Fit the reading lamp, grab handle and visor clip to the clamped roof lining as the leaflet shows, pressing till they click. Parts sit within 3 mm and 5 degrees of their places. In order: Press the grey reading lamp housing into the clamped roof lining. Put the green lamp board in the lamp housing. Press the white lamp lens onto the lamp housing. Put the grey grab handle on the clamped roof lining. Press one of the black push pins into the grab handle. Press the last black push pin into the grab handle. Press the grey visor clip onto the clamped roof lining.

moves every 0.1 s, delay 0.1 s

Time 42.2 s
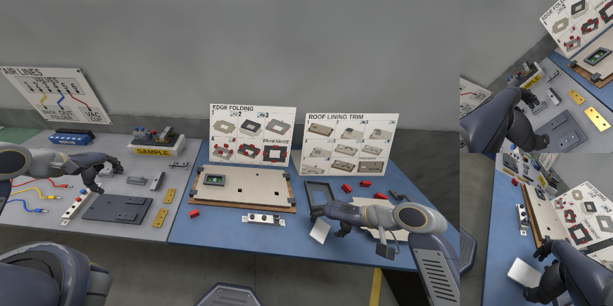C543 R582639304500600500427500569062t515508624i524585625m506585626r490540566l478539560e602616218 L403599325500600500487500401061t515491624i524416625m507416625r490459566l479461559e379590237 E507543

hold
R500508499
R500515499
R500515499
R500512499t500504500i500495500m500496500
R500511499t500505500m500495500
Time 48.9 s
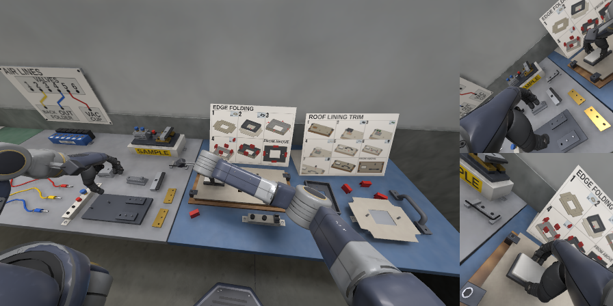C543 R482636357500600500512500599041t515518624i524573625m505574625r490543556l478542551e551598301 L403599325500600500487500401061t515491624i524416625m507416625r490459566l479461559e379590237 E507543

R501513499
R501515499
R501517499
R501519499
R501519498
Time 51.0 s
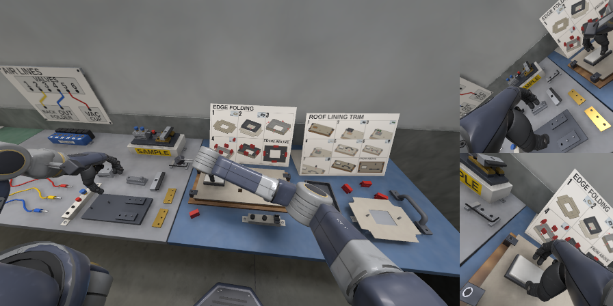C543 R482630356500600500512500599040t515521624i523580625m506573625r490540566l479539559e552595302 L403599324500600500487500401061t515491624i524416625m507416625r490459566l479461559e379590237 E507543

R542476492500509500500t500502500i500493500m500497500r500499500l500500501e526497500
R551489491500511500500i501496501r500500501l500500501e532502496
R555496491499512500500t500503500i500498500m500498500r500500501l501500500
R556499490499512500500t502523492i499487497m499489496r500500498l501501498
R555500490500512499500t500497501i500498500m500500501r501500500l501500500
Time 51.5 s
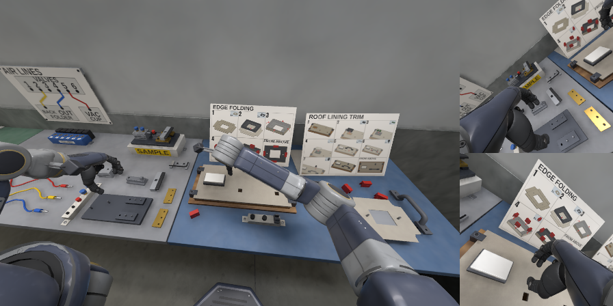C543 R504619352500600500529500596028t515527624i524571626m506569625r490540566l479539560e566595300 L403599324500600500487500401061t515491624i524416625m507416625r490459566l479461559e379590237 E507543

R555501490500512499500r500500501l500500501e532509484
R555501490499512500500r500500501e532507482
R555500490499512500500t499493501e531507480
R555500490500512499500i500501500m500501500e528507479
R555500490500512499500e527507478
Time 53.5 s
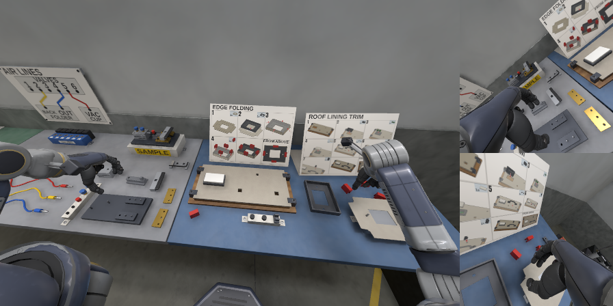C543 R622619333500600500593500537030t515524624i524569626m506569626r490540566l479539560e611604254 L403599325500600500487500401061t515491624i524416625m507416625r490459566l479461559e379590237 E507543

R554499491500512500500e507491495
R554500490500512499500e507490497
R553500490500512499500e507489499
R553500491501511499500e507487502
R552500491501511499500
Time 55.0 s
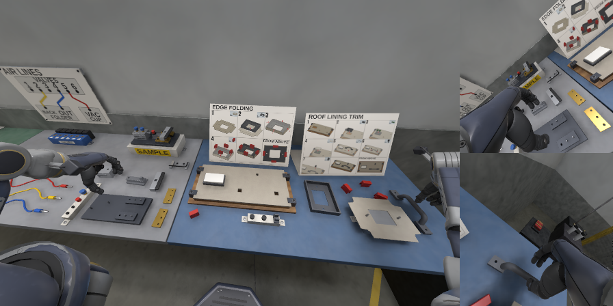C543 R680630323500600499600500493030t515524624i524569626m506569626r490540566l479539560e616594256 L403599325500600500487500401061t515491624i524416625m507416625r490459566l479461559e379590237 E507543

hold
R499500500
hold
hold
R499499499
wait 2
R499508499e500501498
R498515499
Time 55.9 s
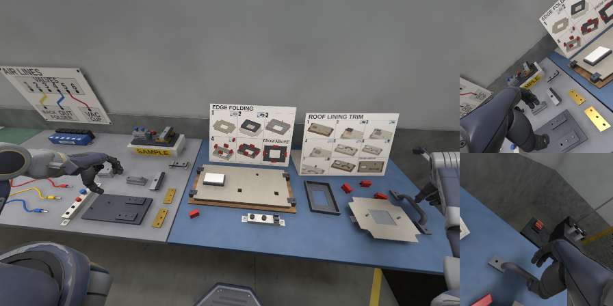C543 R680630323500600499600500493030t515524624i524569626m506569626r490540566l479539560e616594257 L403599325499600500487500401061t515491624i524416625m507416625r490459566l479461559e379590237 E507543

R499516499501500500500
R499513499t500505500i500495500m500495500
R500510499m500494500
R500508499t500505500i500494500m500494500
R499505500t500505500i500494500m500494500
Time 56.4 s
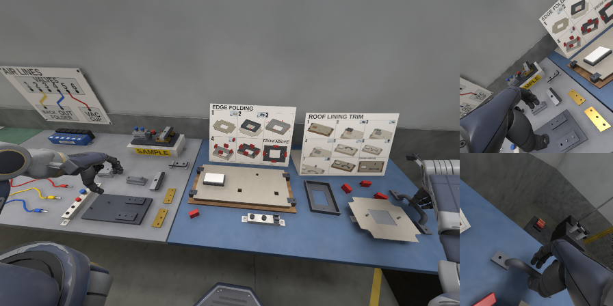C543 R680637323500600500600500493023t515528624i524566626m506566626r490540566l479539560e615596256 L402599325499600500487500401061t515491624i524416625m507416625r490459566l479461559e379590237 E507543

Ri500494500m500494500
Rt500504500i500494500m500494500
Rt500499500i500494500m500499500
Rt500506498i500498499m500498498
Rt501512496i499496498m500496497r500500497l500500498
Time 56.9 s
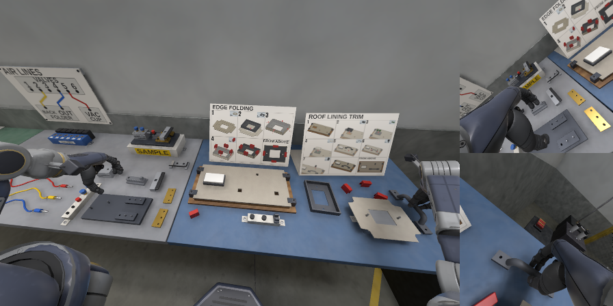C543 R680639323500600500600500493014t515530625i524558626m506559626r490540566l479539560e615597256 L403599325500600500487500401061t515491624i524416625m507416625r490459566l479461559e379590237 E507543

Rt502517495i499495498m499493497
R500497499i499494497r500500497l501500497
R499488499i499493497r500500497l501501497
R499476499t501513496r500500497
R499462499r500500497l500500498
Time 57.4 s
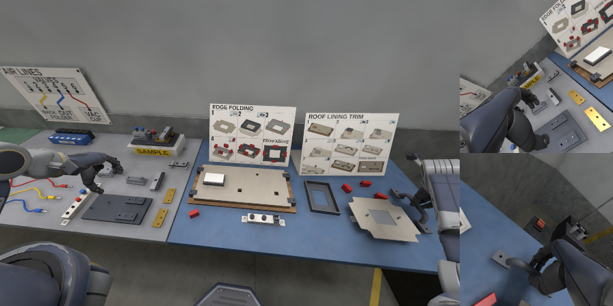C543 R680636323500600500600500493011t515533624i524559625m506559625r490540562l479540556e615596256 L402599325499600500487500401061t515491624i524416625m507416625r490459566l479461559e379590237 E507543

R496454499500499500500r500500497l500500498e509481501
R480457501500495500500
R464467502501490499500t501514496m500493497r500501497l500501498
R453480503501486499500 L499500499
R447490504501484499500e496516487
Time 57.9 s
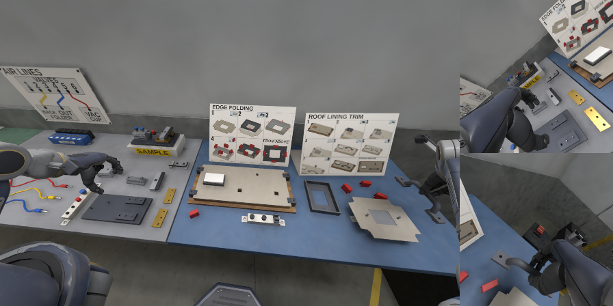C543 R669615324502600502600498504011t515533624i524559625m506559625r491540558l479540553e618592253 L402599325499600500487500401061t515491624i524416625m507416625r490459566l479461559e379590237 E507543

R445497505501484499500i498493498r499501499l500501498e494516488
R444500505501484499500e493516491
R444500505501484499500e492516494
R444500504501484499500r500502499e492515496
R445500504502484499500e492512498
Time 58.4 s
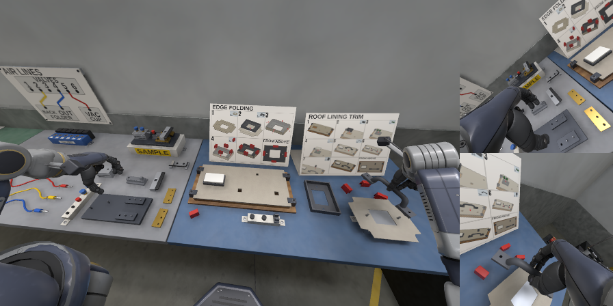C543 R640614327504600504594495533011t515533624i523559625m506559625r490542556l478542551e615601247 L402599325499600500487500401061t515491624i524416625m507416625r490459566l479461559e379590237 E507543

R445501505501484499500e492511500
R445500505501484499500e492509504
R444500505501484500500e493508506
R445500504501484500500e494507508
R446500504502484499500e494505510
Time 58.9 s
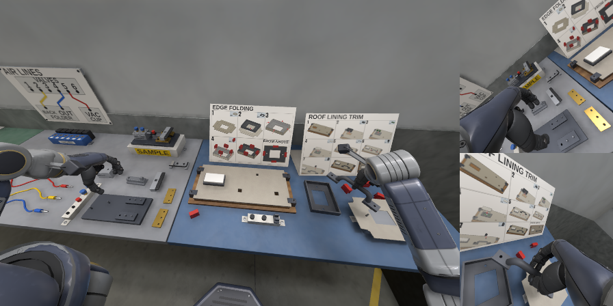C543 R610614331505600508580491559011t515533624i523559625m506559625r490543556l478542551e610607248 L402600325500600500487500401061t515491624i524416625m507416625r490459566l479461559e379590237 E507543

R445500505502484499500e493504513
R445500504501484499500e493502516
R446499504501484499500e493501518
R447499504502484499500e491499521
R446500504502484499500e491499522
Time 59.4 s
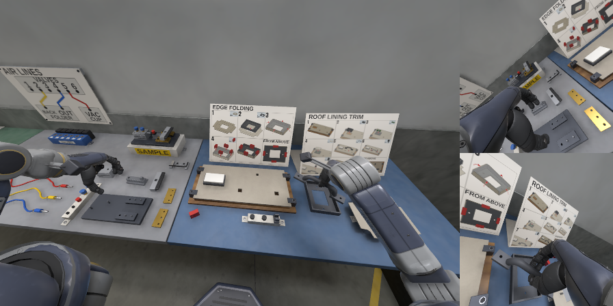C543 R580614334505599512558487580011t515533624i523559625m506559625r490543556l478542551e607609255 L403599325500600500487500401061t515491624i524416625m507416625r490459566l479461559e379590237 E507543

R446500504501485499500e489498526
R446499504501484498500e487497527
R447499505502484498500e486496527
R448501504502485499500e485496526
R451503504501486500500e484497524
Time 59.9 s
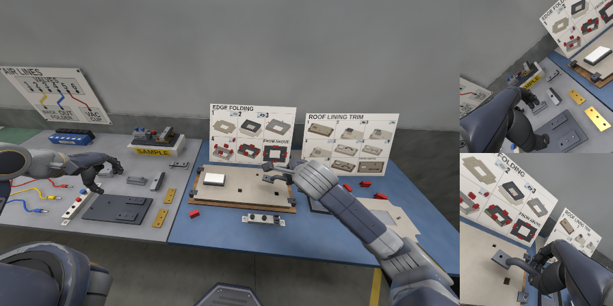C543 R550614337504599516532483593011t515533624i523559625m506559625r490543556l478542551e601607269 L403600325500600500487500401061t515491624i524416625m507416625r490459566l479461559e379590237 E507543

R455506503501486499500e484499519
R461511502501488499500e486501513
R473517502501492500500e491506504
R484522501501495500500e496509495
R493523499e499510490
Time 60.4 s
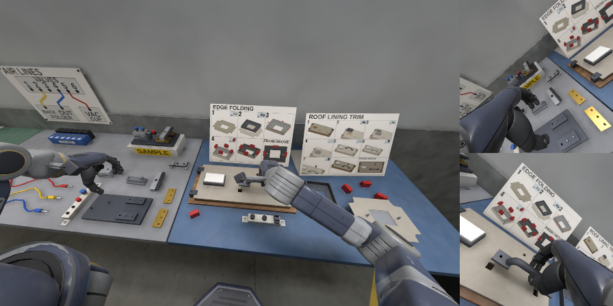C543 R530621339503598518512482598011t515533624i523559625m506559625r490543556l478542551e593607278 L403600325500600500487500401061t515491624i524416625m507416625r490459566l479461559e379590237 E507543

R499519499e501509489
R502511499e502506492
Re502502497
hold
hold
hold
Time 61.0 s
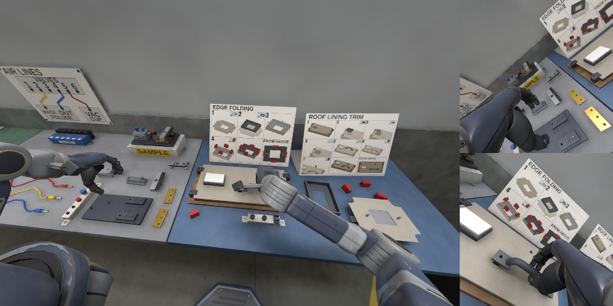C543 R529628339502598519511481598011t515533624i523559625m506559625r490543556l478542551e593611275 L403600325500600500487500401061t515491624i524416625m507416625r490459566l479461559e379590237 E507543

hold
hold
R502499498
hold
R501500499
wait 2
R501502500500498500500
R501504500501497500500
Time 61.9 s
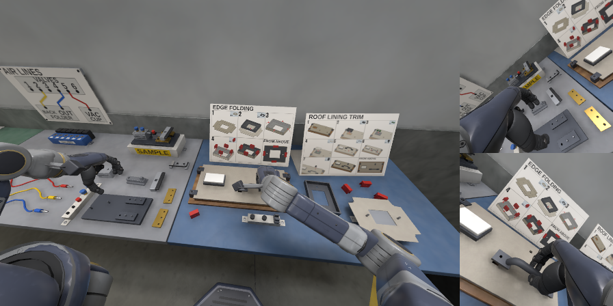C543 R529628339502598519511481598011t515533624i523559625m506559625r490543556l478542551e593611274 L403600325500600500487500401061t515491624i524416625m507416625r490459566l479461559e379590237 E507543

R502504500
R501503499
R500502497
R500501495499500500500
R501500498495500501500
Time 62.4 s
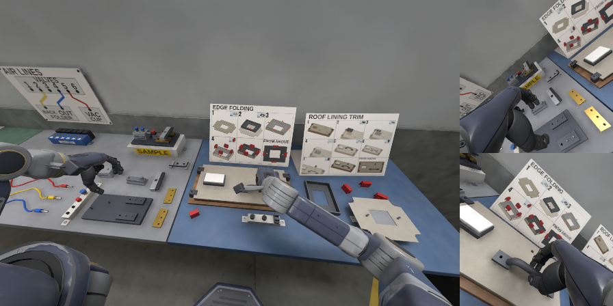C543 R529630339502598519508481598011t515533624i523559625m506559625r490543556l478542551e594612273 L403600325500600500487500401061t515491624i524416625m507416625r490459566l479461559e379590237 E507543

R502500503490500501500
R502500507488500501500
R501500508488500501500
R500500505492500501500
hold
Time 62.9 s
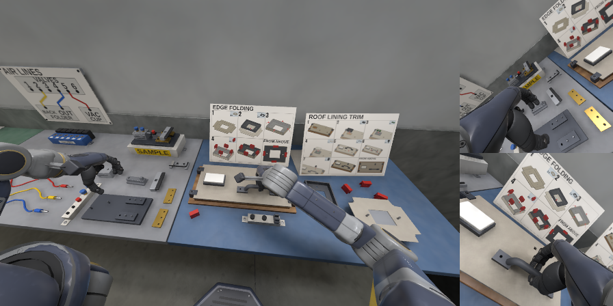C543 R529631341500600502508498600011t515533624i523559625m506559625r490543556l478542551e592609278 L403600325500600500487500401061t515491624i524416625m507416625r490459566l479461559e379590237 E507543

hold
R501500498
R501502498t500510497i499494498m500496498
R501502498t500504499i500498499m500498499
Rt500499500i500501500m500501500
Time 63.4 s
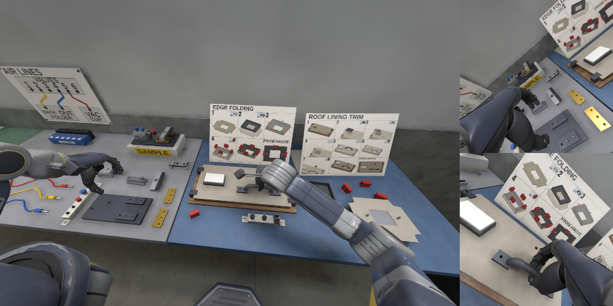C543 R529631341500600500508500600011t515533624i523559625m506559625r490543556l478542551e591608279 L403600325500600500487500401061t515491624i524416625m507416625r490459566l479461559e379590237 E507543

Rt500498500i500502500m500502500
Rt500497500i500503500m500503500
Rt500496500i500504500m500504500
hold
Rt500499500i500503500m500503500r500499502l500499501
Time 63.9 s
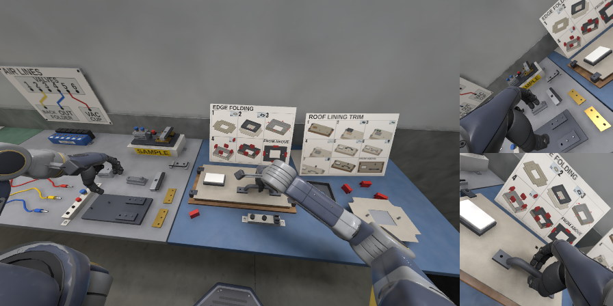C543 R529631341500600500508500600020t515529624i524563626m506563625r490543556l478542551e591609278 L403600325500600500487500401061t515491624i524416625m507416625r490459566l479461559e379590237 E507543

R501497499t500498500i500504500m500504500r500498506l500498505
R501487499t500497500i500504500m500504500r500498504l500499504e502492507
R500477496r500497504l500500505e501487512
R495476483r500498504l501499504
R490481469500501500500m500501500l501499504
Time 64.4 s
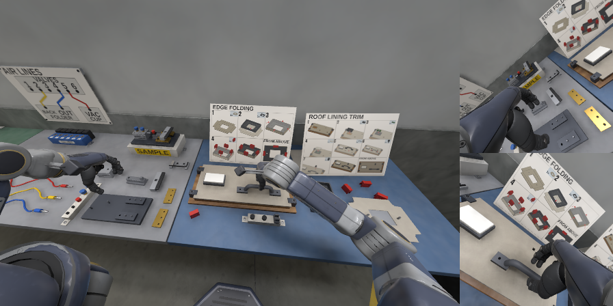C543 R529625340500600500509500600028t515525624i524568626m506568626r490540561l478540556e592606281 L403600325500600500487500401061t515491624i524416625m507416625r490459566l479461559e379590237 E507543

R487490460
R486498457500502500500r500501502e491506501
R487506460l500500501e491508499
R490512467e492510496
R494518477e497511492
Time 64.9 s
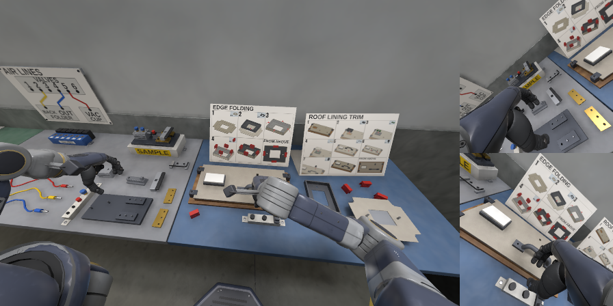C543 R522623319500600501511499599029t515525624i524569626m506569626r490540565l479539559e588608282 L403600325500600500487500401061t515491624i524416625m507416625r490459566l479461559e379590237 E507543

R497521487e501510488
R499520495
R500517498
R501510499
hold
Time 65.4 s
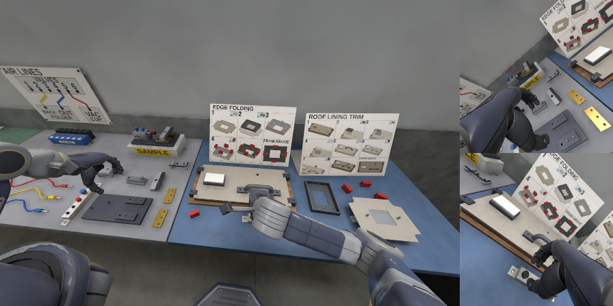C543 R520633315500600500511500599029t515525624i524569626m506569626r490540566l478539560e588613276 L403599325500600500487500401061t515491624i524416625m507416625r490459566l479461559e379590237 E507543

hold
hold
R501507499
R502515498
R502516498
R501513499t500504500i500495500m500495500
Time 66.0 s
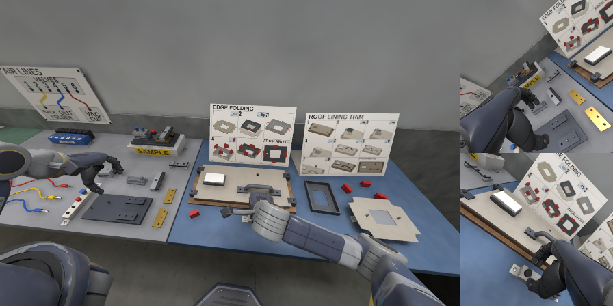C543 R520637315500600500511500599029t515525624i524569626m506569626r490540566l478539560e589614274 L403600325500600500487500401061t515491624i524416625m507416625r490459566l479461559e379590237 E507543

R501511499t500505500i500494500
R501509499t500505500i500494500m500494500
R501505499t500504500i500494500m500494500
Rt500504500i500494500m500494500
Rt500504500i500494500m500494500
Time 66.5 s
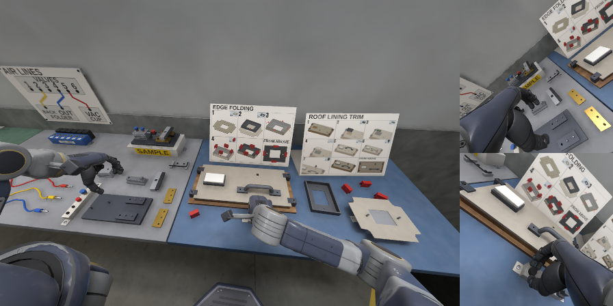C543 R520642315500600500511500599015t515531624i524561626m506561626r490540566l478539560e590616270 L403599325500600500487500401061t515491624i524416625m507416625r490459566l479461559e379590237 E507543

Rt500504500i500499499m500494499
Rt500504499i499496499m500498499
Rt501510497i499494498m499496497r500501498l500500498
Rt501511496i499493498m499495497r500500497l501500497
R500498499e501497503
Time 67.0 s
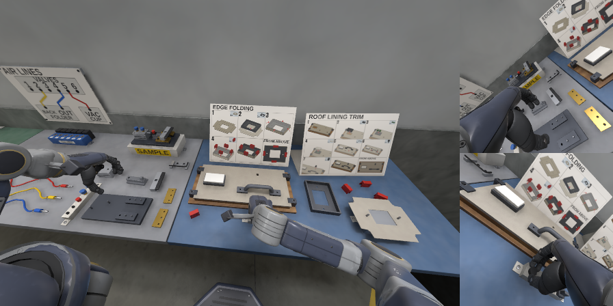C543 R520642315500600500511500599011t515533624i524559626m506559625r490541565l478539559e590616270 L403599325500600500487500401061t515491624i524416625m507416625r490459566l479461559e379590237 E507543

R501490499t501511497i498492498m500494498r500500497l501501497e500495507
R501481499r500500497
R501473499i498492497l501500498
R500466500t501512497r500500497l500500498
R499459503e488485527
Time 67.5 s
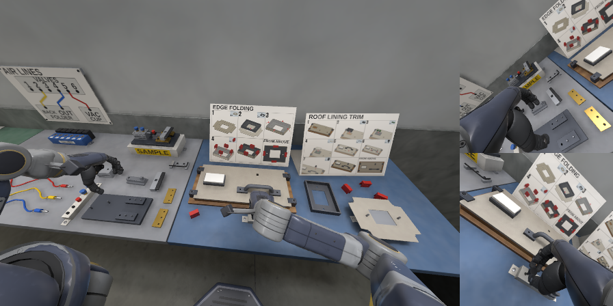C543 R520633315500600500511500599010t515533624i524558626m506557625r490540560l479540555e589614274 L403600325500600500487500401061t515491624i524416625m507416625r490459566l479461559e379590237 E507543

R497456508t501514496r500501497l500500498e486479533
R492464522i499492497l500501498e484477531
R487477535t502516495i498491497m500494497e484479527
R485490541m500493497r499501499e486483520
R485500542t502516494i498491497l500501499e487489514
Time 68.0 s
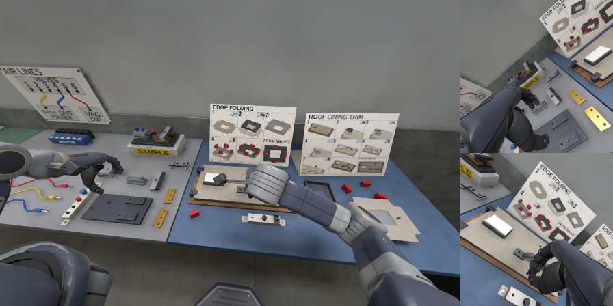C543 R516615327500600500511500599010t515533624i524558626m506557625r491541557l479541552e581603290 L403599325500600500487500401061t515491624i524416625m507416625r490459566l479461559e379590237 E507543

R487509537501501500500r499501499e489495508
R490516529r500501499e492500504
R494522517e497505498
R498525507
R501523501
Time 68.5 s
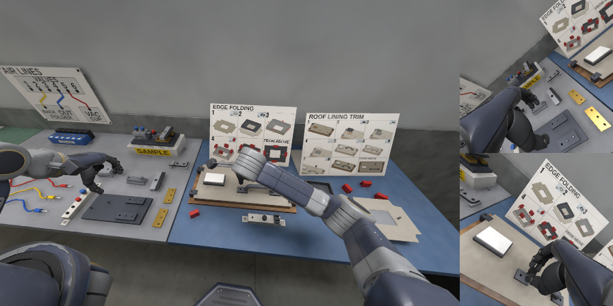C543 R510623342501600499511501599009t515534624i524558626m506558625r490542556l478542551e576601294 L403599324500600500487500401061t515491624i524416625m507416625r490459566l479461559e379590237 E507543

R501519499t501511497i498492498m500495498r500501500
R501511499
Ri498492497
hold
hold
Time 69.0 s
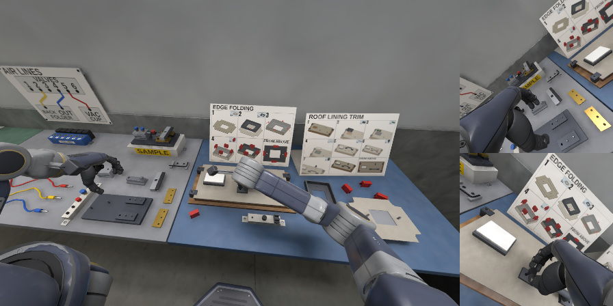C543 R510630343500600500512500599010t515533624i524558626m507558626r490543556l478542551e577605291 L403599325500600500487500401061t515491624i524416625m507416625r490459566l479461559e379590237 E507543

R501500499
R501501499
R501502499
R501503499
R501505499
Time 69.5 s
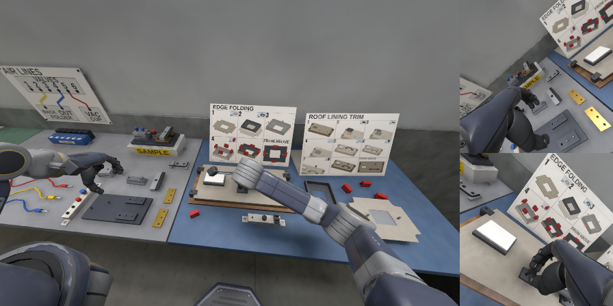C543 R510630343500600500512500599010t515533624i524558626m507558626r490543556l478542551e577605291 L403599325500600500487500401061t515491624i524416625m507416625r490459566l479461559e379590237 E507543

R501505499
R501503499
hold
hold
R500502498t502514495i498492497m499494497
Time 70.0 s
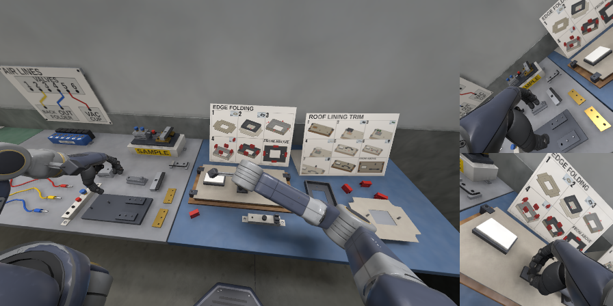C543 R510632343500600500512500599010t515533624i524558626m507558626r490543556l478542551e577606290 L403599325500600500487500401061t515491624i524416625m507416625r490459566l479461559e379590237 E507543

R500506498t502520493i498489496m499492496
R501508499m499491496
R501509499t503523491i497487495m500490495
R501509499t503525490i497486495m500489495
R501509498t504528489i496484494m499488494
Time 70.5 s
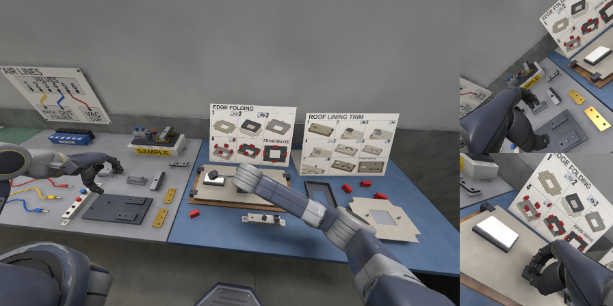C543 R510635343500600501512499599009t515534624i524558626m506557625r490543556l478542551e577608289 L403599325500600500487500401061t515491624i524416625m507416625r490459566l479461559e379590237 E507543

R500511498t504527489
R500513498e502502498
Ri497484493
hold
hold
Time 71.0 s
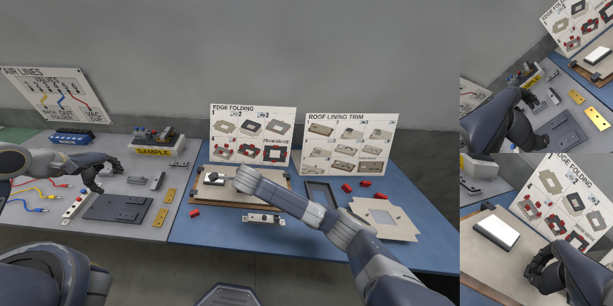C542 R510637344500600501512499599008t515534624i523557626m505556625r490543556l478542551e578608289 L403599325500600500487500401061t515491624i524416625m507416625r490459566l479461559e379590238 E507543

R501504498
R501501498t503521492i498489496m500491496
Rt501507498i499496499m500497499
R501501498t500499500i500501500m500501500
Rt500498500i500502500m500502500
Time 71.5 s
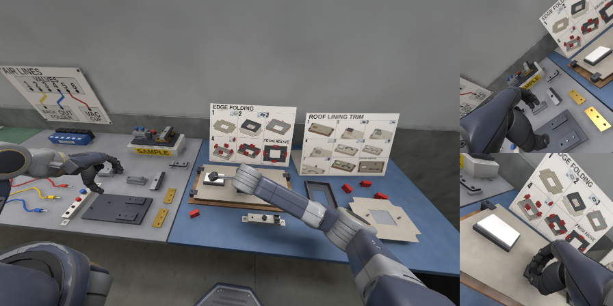C543 R510636343500600501512499599009t515533624i523558626m504557625r490543556l478542551e577608288 L403599325500600500487500401061t515491624i524416625m507416625r490459566l479461559e379590237 E507543

Rt500497500i500503500m500503500
Rt500496500i500504500m500504500
Rt500496500i500506500m501506500r500498503l500499501
Rt500498500i500506499r500497504l501498505
R501498499t500498500i500506499m501505500r500498506l500499504
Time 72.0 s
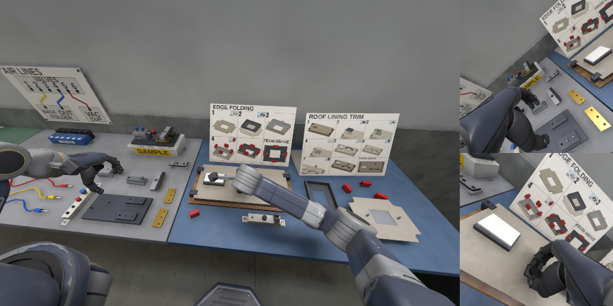C543 R510637343500600500512500599020t515528624i524564626m505562625r490542558l478541552e577608288 L403599325500600500487500401061t515491624i524416625m507416625r490459566l479461559e379590237 E507543

R501486499t500497500i500504500m501507501l500499503
R502473498l500500502
R507466491m501502500r500500502
R513466482r500500502l500500502e509490503
R522476471r500500502e517497494
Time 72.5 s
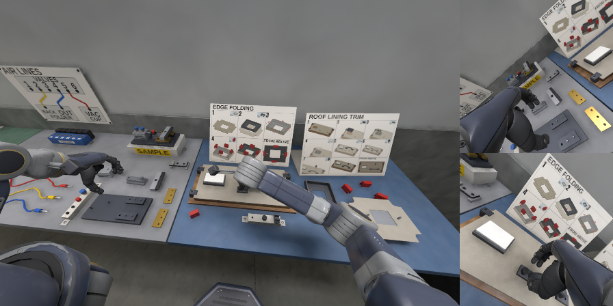C543 R512625340500600500512500599028t514526624i524569625m506569625r490540563l478540557e578605291 L403599325500600500487500401061t515491624i524416625m507416625r490459566l479461559e379590237 E507543

R528488463r500500502l500500502e522506484
R530498460r500500502e523512476
R529502462l501500501e523513472
R526507465499500500500e521514469
R523512470l501499501e519514468
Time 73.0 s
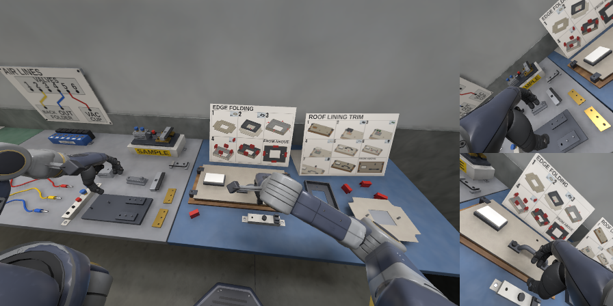C543 R526622321500600501512499599029t514525624i524569625m507569625r490540566l478540559e588608281 L403600325500600500487500401061t515491624i524416625m507416625r490459566l479461559e379590237 E507543

R516518479
R509522488
R503521494
R501517498
R501510499
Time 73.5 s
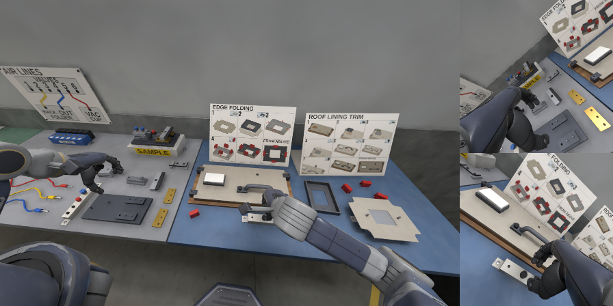C543 R531631314500600500512500599028t514525624i524569625m507569625r490540566l479539560e595615266 L403599325500600500487500401061t515491624i524416625m507416625r490459566l479461559e379590237 E507543

hold
hold
hold
R500508499500499500500
R500516500
R501516499
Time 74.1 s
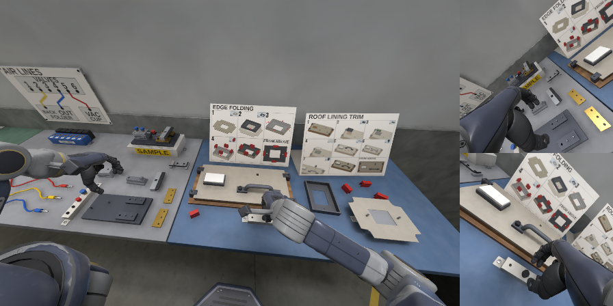C543 R531635313500600500511500599028t514525624i524569625m507569625r490540566l479539560e596616263 L403599325500600500487500401061t515491624i524416625m507416625r490459566l479461559e379590237 E507543

R501513499t501503500i500496500m500496500
R501511499t501504500i500495500m500495500
R501509499i500495500
Rt500503500i500495500m500495500
R500501499t500503500i500495500m500495500
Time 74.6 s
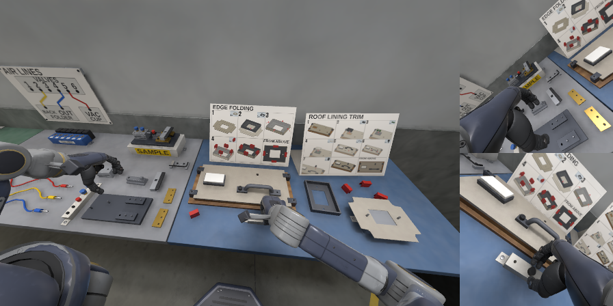C543 R531642314500600500511500599021t515529624i524564625m507564625r490540566l479539560e597617258 L403599325500600500487500401061t515491624i524416625m507416625r490459566l479461559e379590237 E507543

Rt500503500i500495500m500495500
R501500499t500503500i500495500m500495500
Rt500503500m499500500e503497501
Rt500503499i500498499m500498499
Rt501508498i499495498m500496498r500500498l500501498
